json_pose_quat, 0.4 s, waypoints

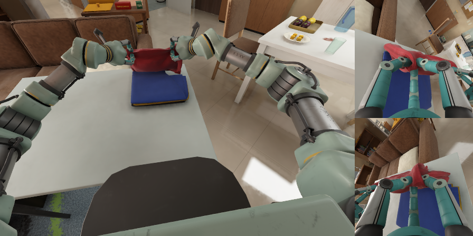R 763 -94 201, 80 41 -44, -23 -46 -86, 5, tips 0 -11 145, 10 4 145, -8 4 144. L 761 106 200, 80 -40 -44, 24 -45 86, 6, tips 0 12 144, 9 -5 143, -9 -4 143. Base. Head -9 52. Camera 102 -11 531, 61 -9 -79, -15 -99 0
{"right": {"position": [0.763, -0.094, 0.201], "rotation": [0.406, -0.782, 0.327, -0.341], "gripper": 0.005, "thumb": [0.000, -0.011, 0.145], "index": [0.010, 0.004, 0.145], "middle": [-0.008, 0.004, 0.144]}, "left": {"position": [0.761, 0.106, 0.200], "rotation": [0.404, 0.781, 0.332, 0.342], "gripper": 0.006, "thumb": [0.000, 0.012, 0.144], "index": [0.009, -0.005, 0.143], "middle": [-0.009, -0.004, 0.143]}, "base": [0.000, 0.000, 0.000], "head": [-0.151, 0.901]}

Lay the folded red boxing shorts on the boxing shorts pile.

{"right": {"position": [0.656, -0.095, 0.107], "rotation": [0.369, -0.813, 0.367, -0.261], "gripper": 0.000, "thumb": [0.000, 0.000, 0.138], "index": [-0.005, -0.003, 0.135], "middle": [0.006, -0.004, 0.135]}, "left": {"position": [0.655, 0.106, 0.107], "rotation": [0.370, 0.810, 0.371, 0.263], "gripper": 0.000, "thumb": [0.000, 0.003, 0.139], "index": [-0.003, 0.002, 0.135], "middle": [0.003, 0.002, 0.136]}}
